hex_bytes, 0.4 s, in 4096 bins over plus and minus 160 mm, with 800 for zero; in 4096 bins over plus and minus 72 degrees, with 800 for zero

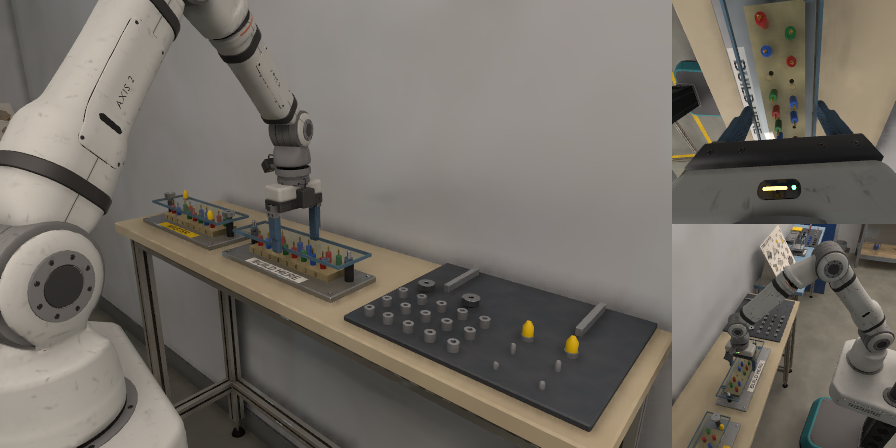R -85 315 916, 1 100 1, 70 -1 71, 90. Base. Camera 373, 0 29 96, 100 1 0

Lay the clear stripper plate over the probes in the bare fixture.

7F98058008008008000E5800800800
